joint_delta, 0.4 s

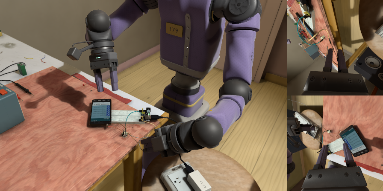R joints 50 28 -35 114 -123 97 43, 395 -50 122, 27 40 -88, 24 -91 -34, 40. L joints 34 18 -3 77 -112 92 167, 424 117 26, 13 -76 -64, 37 64 -68, 12. Torso joints 280. Camera 769 357 477, -66 -49 -57, -62 79 3

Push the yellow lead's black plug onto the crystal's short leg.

L540565532478549562490519
